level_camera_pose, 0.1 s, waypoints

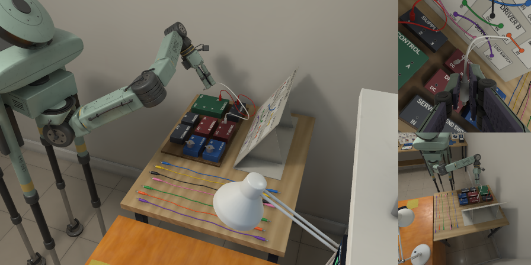R 39 830 1405, 55 81 -23, 27 -43 -86, 11. Base. Camera 1059, 0 61 79, 100 0 0
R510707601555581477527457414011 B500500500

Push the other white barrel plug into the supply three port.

R521717614566570473488475404000
